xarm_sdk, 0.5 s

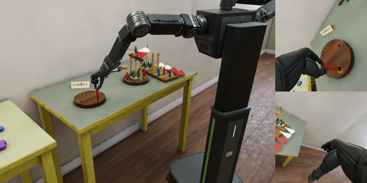R 371 -251 1261, 0 0 -100, 99 -10 0, 81, tips 13 -10 103, 18 89 104, 3 90 105, -11 90 102, -24 88 86. L 275 677 961, -14 27 -95, -87 -50 -1, 3, tips 14 -28 104, 14 -50 106, 6 -37 56, -8 -35 49, -18 -34 45. Base. Camera -931 929 1521, 83 -35 -44, -39 -92 0
right.set_servo_cartesian([370.6, -250.9, 1260.8, -179.9, 0.0, 84.1])
right.set_gripper_position(850)
right.move_thumb(12.5, -10.4, 103.3)
right.move_index(17.7, 89.0, 104.3)
right.move_middle(3.3, 89.6, 105.3)
right.move_ring(-10.5, 89.9, 102.2)
right.move_little(-23.7, 87.8, 85.8)
left.set_servo_cartesian([274.9, 677.2, 961.3, -179.2, 17.9, -59.8])
left.set_gripper_position(31)
left.move_thumb(14.0, -28.0, 104.4)
left.move_index(13.6, -50.4, 106.0)
left.move_middle(5.7, -36.7, 56.1)
left.move_ring(-8.0, -35.3, 49.4)
left.move_little(-17.9, -33.6, 45.4)
base.move(0.0, 0.0, 0.0)

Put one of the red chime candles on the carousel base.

right.set_servo_cartesian([370.6, -250.9, 1260.8, -180.0, -0.1, 84.2])
left.set_servo_cartesian([274.7, 677.8, 951.0, -179.2, 17.9, -59.8])
left.set_gripper_position(0)
left.move_thumb(13.8, -34.2, 102.3)
left.move_index(14.6, -43.5, 103.4)
left.move_middle(5.5, -36.6, 56.8)
left.move_ring(-8.1, -35.4, 49.2)
left.move_little(-17.7, -33.6, 45.4)
